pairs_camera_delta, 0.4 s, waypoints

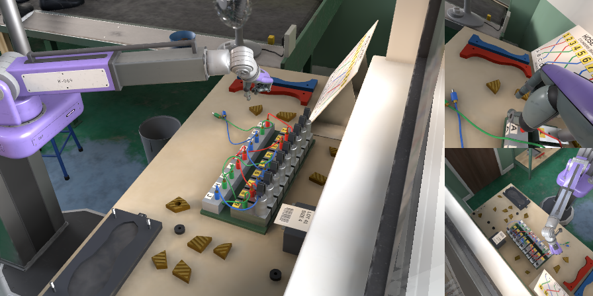R 101 -180 1556, -9 67 73, 67 -50 54, 9, tips 15 28 122, 15 67 123, 6 37 87, -9 32 79, -18 32 70. Base. Camera 962, -4 -79 -61

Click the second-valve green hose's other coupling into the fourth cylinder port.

position x=-70 y=+20 z=+70 rotation rx=+19.3 ry=-9.5 rz=+19.1 grip=+1 thumb thumb_x=+0 thumb_y=+0 thumb_z=+0 index index_x=+0 index_y=+0 index_z=+0 middle middle_x=+0 middle_y=+0 middle_z=+0 ring ring_x=+0 ring_y=+0 ring_z=-1 little little_x=+0 little_y=+0 little_z=+1 | base forward=+0 left=+0 turn_left=+0.0
